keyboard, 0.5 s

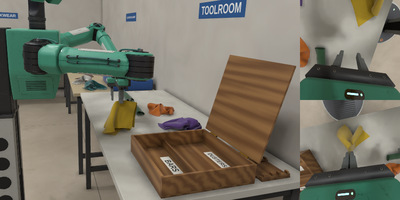R -133 359 1401, -1 100 9, -29 -9 95, 2. L -177 402 1623, 0 100 -1, -97 0 -25, 42. Base. Camera 1378, 1 24 97, 100 -4 0

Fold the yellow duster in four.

R> d23 f28 s50 i7 e1 j2 x2 L> a1 f22 s40 e2
